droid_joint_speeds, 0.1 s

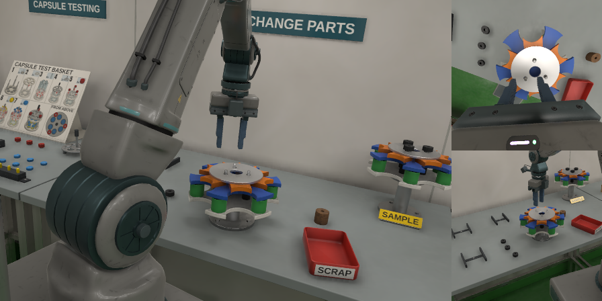R joints 7 25 26 99 -12 59 -14, 551 112 208, 0 2 -100, 60 -80 -1, 42. Torso joints 550. Base. Camera -242 -330 476, 83 47 -30, 52 -85 8

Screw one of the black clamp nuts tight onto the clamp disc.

[-0.45, -0.10, 0.06, 0.28, -0.02, -0.15, 0.59, 0.62, 0.000, 0.000, 0.000, 0.00]
